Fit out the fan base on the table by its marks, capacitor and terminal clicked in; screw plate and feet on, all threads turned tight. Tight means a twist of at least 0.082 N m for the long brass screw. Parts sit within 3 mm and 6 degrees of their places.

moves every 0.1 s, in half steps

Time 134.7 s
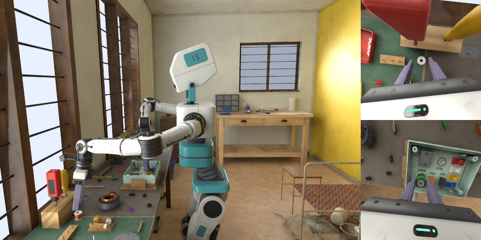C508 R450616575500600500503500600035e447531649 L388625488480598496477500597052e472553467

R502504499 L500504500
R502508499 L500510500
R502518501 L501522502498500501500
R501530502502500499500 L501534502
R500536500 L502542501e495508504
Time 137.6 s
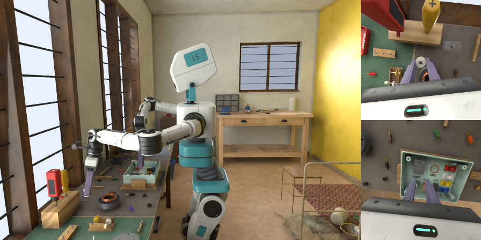C508 R440615582498600501503499600018e447530653 L395616505479598495477500597033e472550467

R412496554499500504471 L536472591e477486515
R410496555500500506500 L541490598
R408498555e504502534 L541498600
R408498555502500506500 L541500600
R408500555500500506500 L541500600501500498500
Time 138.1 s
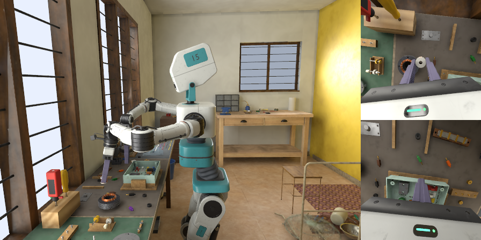C508 R415614597494600501503500600000e448532664 L406613532479598495477500597033e464549473

R408500555500500506500 L542500602
R410502555500500506500 L542500602
R410506555502500506500e499512504 L541500600
R409514553502500506500e499512496 L541500600
R411520550500500506500 L541500600
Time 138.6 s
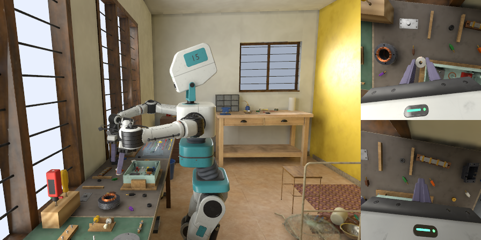C508 R391616612490600501503500600000e448536666 L417613559480598495477501597033e451550488

R417524550500500506500 L541500600e457496578
R420524547500500506500 L541500600
R433524539 L541500598
R445522532501500504500 L539500593
R462518520 L533500582
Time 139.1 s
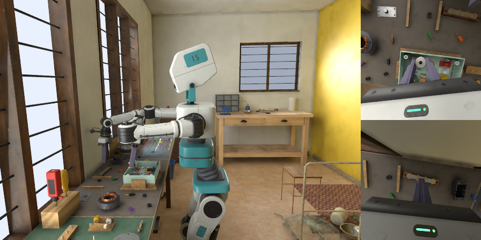C508 R373623623488599501503500600000e446545660 L428614585480598495477501597033e441550512

R476516511501500504500 L527502567
R489514504 L520506546
R496512501 L513510528
R499506498 L504512513
L501512504
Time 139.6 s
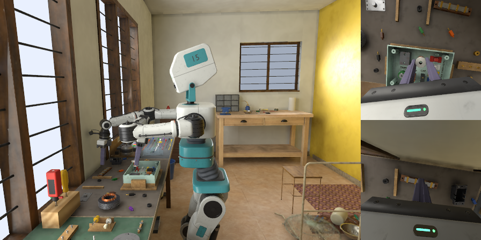C508 R370625624486599501503500600000e446548658 L431616595480598495477500597033e439552523

hold
L499502498
R500500500
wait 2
R502506499
R502514499
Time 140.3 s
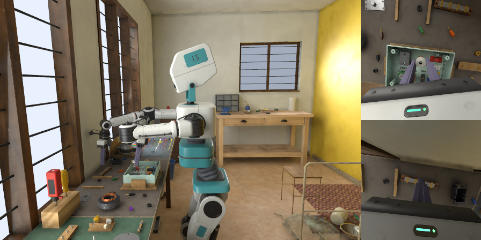C508 R371626624486599501503500600000e446548658 L431616595480598495477500597033e439552523

R502526499
R502534499
R502536499
R499532498498500501500e501514496
R499524498e501506496
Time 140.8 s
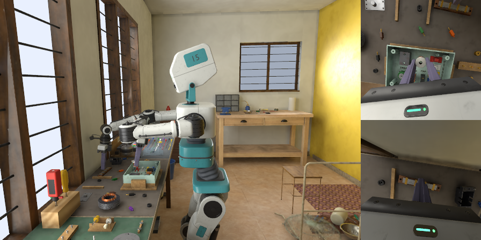C508 R371634624486599500503500600000e446552657 L431616595480598495477500597033e439552523

R500514500
R500510500
R502512499
R504512501
R507512504
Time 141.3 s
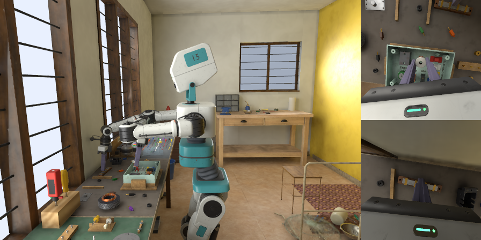C508 R371635624485599500503500600000e446552657 L432616595480598495477500597033e439552523

R515512508
R520512511
R521512513
R520512511
R517512509
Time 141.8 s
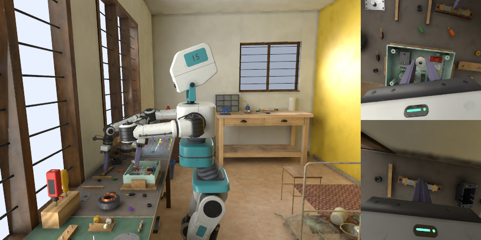C508 R375635626485599500503500600000e447550664 L432616595480598495477500597033e439552523

R512510507
R507506504
R505498503
R503484503
R501470502
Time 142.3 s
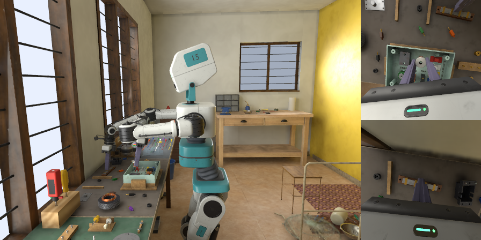C508 R377634626486599500503500600000e447549666 L431617595480598495477500597033e439552523

R500462500
R500466500
R500474500
R500482500
hold
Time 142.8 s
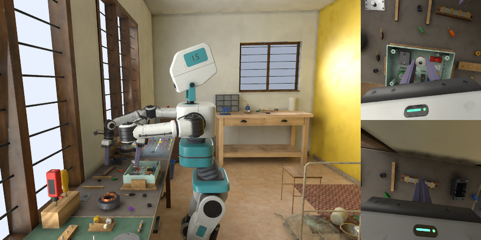C508 R376627627486599500503500600000e447545668 L431616595480598495477500597033e439552523

R500498500
hold
hold
L502504499
L504510499
L504518499
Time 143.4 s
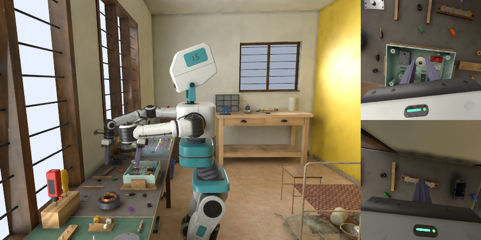C508 R376626627486599500503500600000e447545668 L432618594480598495477500597033e439553523

L504524499
L502526499
L502524499
L500518500
L500514500
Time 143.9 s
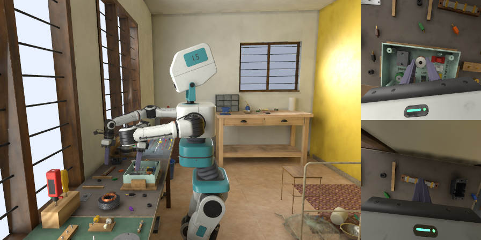C508 R376626627486599500503500600000e447545668 L432624594480598495477500597033e440556523

L500514500
L500516500
L500516500e500502500
L500514500e499500498
L500510500
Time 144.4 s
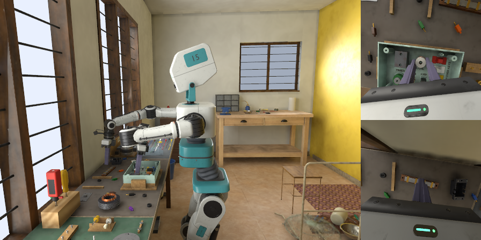C508 R376626627486599500503500600000e447546668 L432628594480598495477500597033e440558523

L500508500
hold
hold
hold
L500502500502500499510
L500502500502500499508
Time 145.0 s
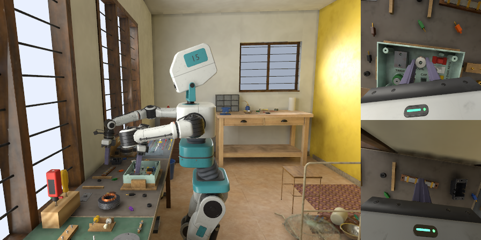C508 R377626627486599500503500600000e447545668 L432629594480598496477500597033e440558523

L500504500500500500500
hold
R504500501500496500540 L500494500
R510500499500490500540e500490506 L500482500
R518498499501484498540 L500466500
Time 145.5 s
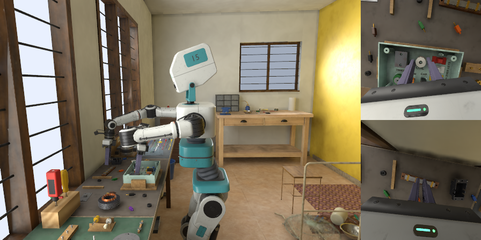C508 R378626626486599500498500600021e448545669 L432626594480598495477500597041e440557523

R527498500501476498535 L502450499
R535500498501468498500 L503444491500504500500
R539500498501464496500 L508450479500512500500
R541500498501462496500 L512464463500520500500
R541500498501462496500 L515480447500530500500
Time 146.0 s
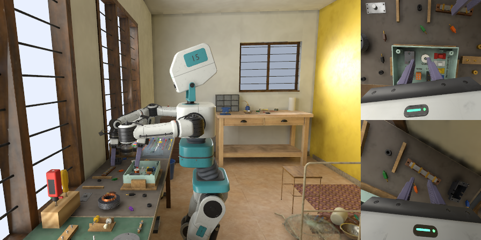C508 R388626626489599497467500594045e450543676 L434614588479598498488499599041e440551517

R541500498503462495500 L514490435500536500500
R541498498503464495500 L508496431500538500500e528492412
R537498497501464496500 L499498429498538499500e532490415
R531498499501462496500 L495500428498538499500e541496414
R516498499501462498500 L490500428500538500500e550498411
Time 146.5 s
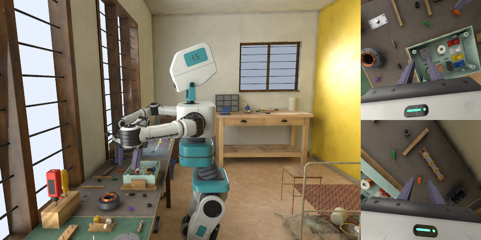C508 R397625626494600496436500577045e452542681 L435613569480598506524499597041e448550493

R498498499503464497500 L490500428500538500500
R481498500503464497500 L490502428498538501500
R468496499503462497500 L491500430498538501500
R463498503503462497500e486502462 L492500427500538500500
R461496502501464498500 L492500427500538500500
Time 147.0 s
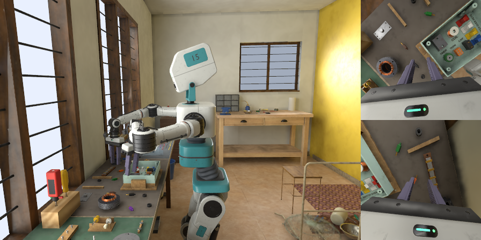C508 R391625626498600497414500550045e450544675 L433613550483598513557499582041e466549471

R461494502504464499500 L492502427498538501500
R463496501504462501500 L493502429498540499500
R463496501504464501500 L500502433500540500500
R465498500504466499500 L515506439500538500500
R473500500502472499500 L534510448498538501500
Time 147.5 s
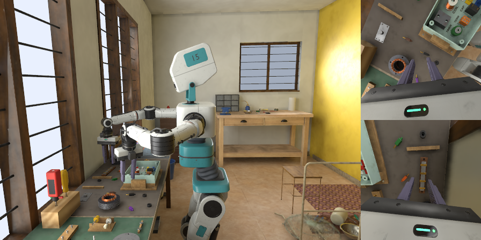C508 R381624626501600499402501520045e446546662 L434614532488598518582499557041e484549460

R484504501502480501500 L549514454498540501500
R492508502502488501500 L559516459500540500500
R498510499 L561518460500538500500
R498508499 L563518460498538501500
L563518460498538501500
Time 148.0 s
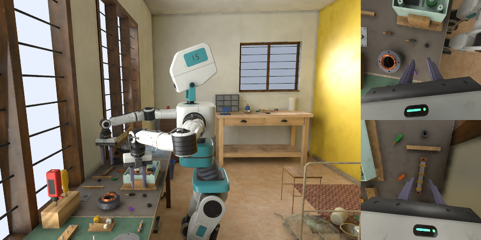C508 R379625626500600501401500512045e446548658 L450619520495598520597500524041e504548453

R500502500 L560516463500536500500
L556516464499534498500
L546518471499528498500
L532518480500520500500e533502498
L517516488500512500500
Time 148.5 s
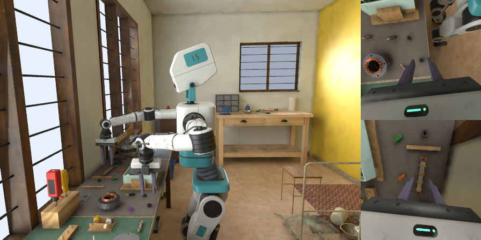C508 R379626626500600501401500513045e446548658 L462623513500598521600500498041e520545453

L506512494
L501510498
hold
L498502501
hold
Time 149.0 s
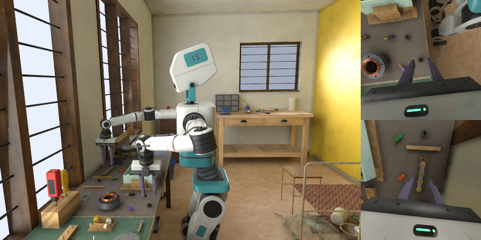C508 R379626626500600501401500513045e446548658 L462625512500598521600500498041e520546453

hold
hold
R500508500 L500506500
R501516502498500501500 L498516501
R502530499 L498530501500502500500
R500542500 L501540502
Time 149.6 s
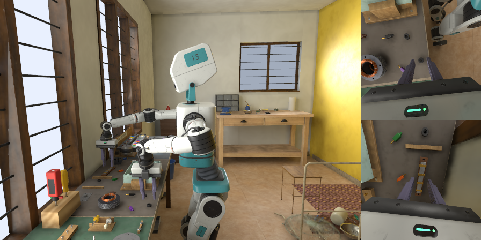C508 R379629626500600500401500513045e446550659 L462629512501598521600500497041e519546453

R502550499 L498544501
R500546500500500500460 L498542499498500501460
R500530500500500500460 L500526500
R500512500500500500460 L500510500500500500500
L500502500
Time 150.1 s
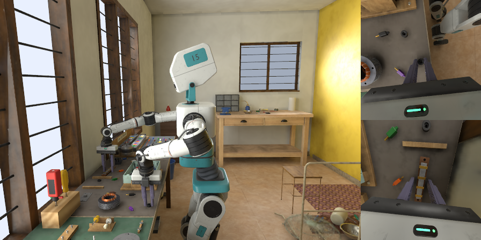C508 R380639626500600500401500513041e446556657 L462637512501598521600500497021e516547452

hold
R500500500500500500469
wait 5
R500490500
R502478499501502502500e497478511
R510464497501508502500
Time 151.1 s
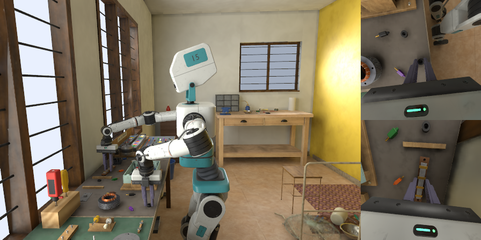C508 R380637626500600500401500513027e446554658 L462637512501598521600500497021e516547452

R519456494500514500500
R529454493499524498500
R539458490499532498500
R545460488499534498500
R548460487499536498500
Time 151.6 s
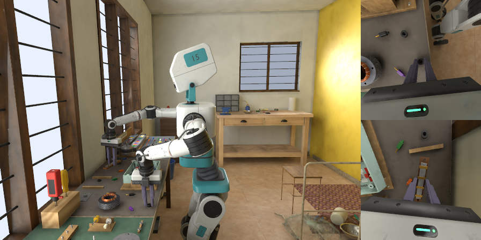C508 R388625624499600500407499536027e448545669 L462637512501598521600500497021e516547452

R548460487499538498500e512462532
R548462487500538500500
R548468487499536498500
R551476489499536498500
R555484487499538498500
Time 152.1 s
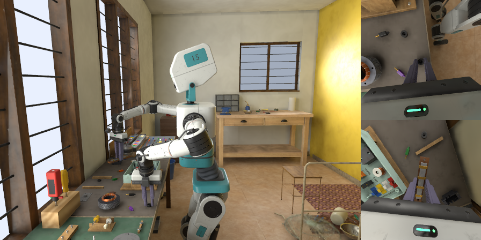C508 R402616620499600500424499566027e451537677 L462637512501598521600500497021e516547452

R558492484500538500500
R560498484499538498500
R560500484499536498500e509484514
R558500484499536498500
R560500486500538500500
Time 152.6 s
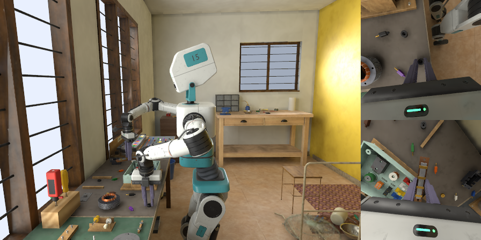C508 R418615616499600500452500587027e453533681 L462637512501598521600500497021e516547452

R560502486500538500500
R560502484499538498500
R560500484499538498500
R560500484499536498500e504482499
R557502487499534498500
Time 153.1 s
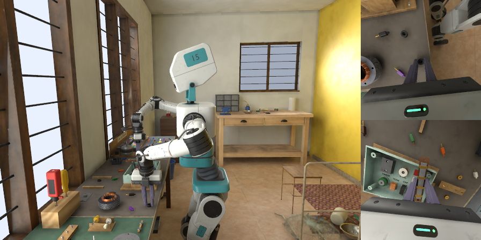C508 R434615612499600500485500599027e454530682 L462637512501598521600500497021e516547452

R550504487499532498500
R537508491500524500500
R523510493500514500500
R510512497
R502510499
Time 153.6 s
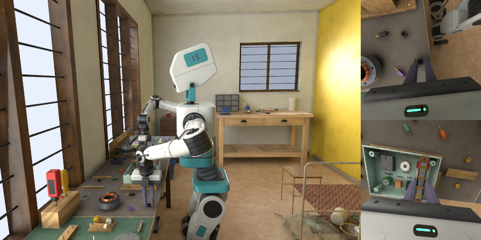C508 R443617610499600500503500600027e454529681 L462637512501598521600500497021e516547452

R500506500
hold
hold
hold
R500504500
R501508502
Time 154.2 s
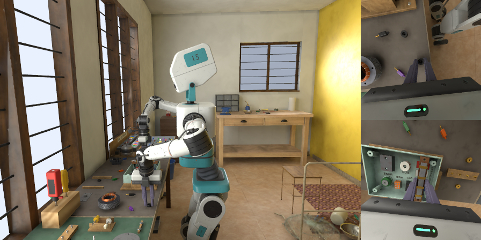C508 R443619610499600500503500600027e454530681 L462637512501598521600500497021e516547452

R502512501499502498500
R502514501
R501516502
R498514501
R500512500
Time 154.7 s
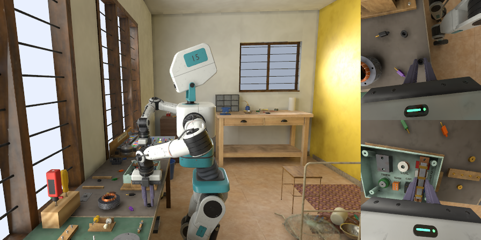C508 R443622610500600500504500600027e453532681 L462637512501598521600500497021e516547452

R500512500
R500512500
R500510500
R500508500
R500506500
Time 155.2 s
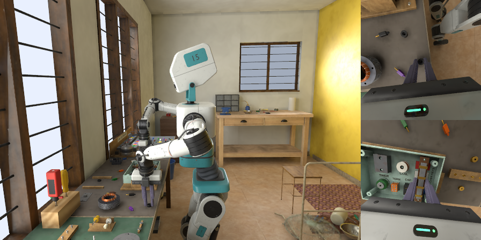C508 R443625610500600500504500600027e453534681 L462637512501598521600500497021e516547452

hold
hold
R500502500500500500510
R500502500500500500508
hold
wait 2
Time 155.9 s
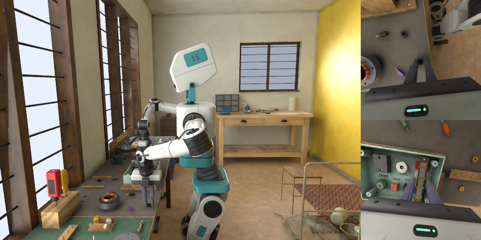C508 R443625610500600500504500600035e453534681 L462637512501598521600500497021e516547452

hold
R500494500
R500484500
R499470504500498500500
R500458515500494500500
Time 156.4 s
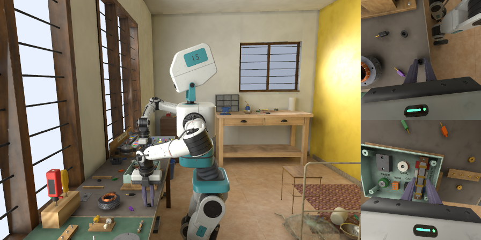C508 R443621611500600500503500600035e454532682 L462637512501598521600500497021e516547452

R500458534500488500509
R499470559500478500500e533484555
R498484582499470498500e547492571
R496492597501466498500
R499496605502464499500
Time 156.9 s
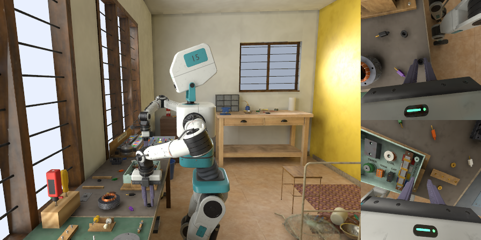C508 R442615631500600500478500598044e464529698 L462637512501598521600500497021e516547452

R497496606501462502500
R497498606500460500500
R497498606502460499500e574510559
R497498606502462499500
R499498605502462499500
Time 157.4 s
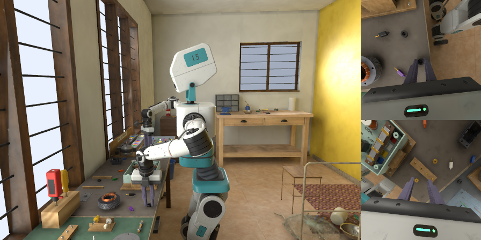C508 R442614657500600499448501585044e486534717 L462637512501598521600500497021e516547452

R499500605502462499500
R497500606502460501500
R496500604502460501500
R496500604502462499500
R497502606502462499500
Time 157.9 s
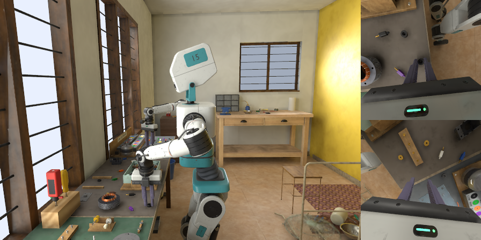C508 R441614688500600499419501559044e504541726 L462637512501598521600500497021e516547452

R497504606502460499500
R498508603502460499500
R496514604501462502500
R496518604501462502500
R498520603502460501500
